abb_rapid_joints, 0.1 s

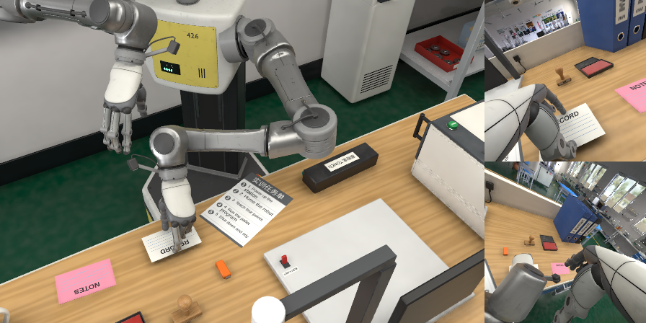R joints 117 38 -74 88 -96 89 -104, 571 67 266, 0 0 -100, 100 0 0, 104, tips 9 -10 133, 25 112 135, 7 113 135, -11 113 131. L joints 74 53 -75 119 46 -97 131, 671 165 30, 18 -17 -97, -71 -71 -1, 36, tips 13 -15 132, 16 -87 135, 7 -48 70, -11 -46 62. Torso joints 539. Camera 1250 511 957, -67 -19 -71, -28 96 0
T_ROB_R: MoveAbsJ [116.7,37.5,-74.2,88.4,-95.9,88.8,-103.6], vmax, fine, tool0;
T_ROB_R: g_MoveTo 103.7;
T_ROB_R: Set_thumb [8.8,-10.0,133.1];
T_ROB_R: Set_index [24.9,112.2,134.9];
T_ROB_R: Set_middle [6.5,112.7,135.3];
T_ROB_R: Set_ring [-11.4,113.1,131.4];
T_ROB_L: MoveAbsJ [74.3,53.0,-75.2,119.4,46.1,-96.8,130.7], vmax, fine, tool0;
T_ROB_L: g_MoveTo 36.2;
T_ROB_L: Set_thumb [13.0,-15.5,132.0];
T_ROB_L: Set_index [16.4,-87.2,134.9];
T_ROB_L: Set_middle [6.6,-48.5,70.0];
T_ROB_L: Set_ring [-10.8,-45.6,61.6];
Set_torso [539.0];

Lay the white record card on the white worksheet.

T_ROB_L: MoveAbsJ [73.2,58.6,-74.0,123.5,45.5,-90.5,123.0], vmax, fine, tool0;
T_ROB_L: g_MoveTo 35.0;
T_ROB_L: Set_thumb [12.1,-17.0,131.7];
T_ROB_L: Set_index [16.4,-85.6,134.7];
T_ROB_L: Set_middle [6.6,-48.5,69.9];
T_ROB_L: Set_ring [-10.8,-45.7,61.5];
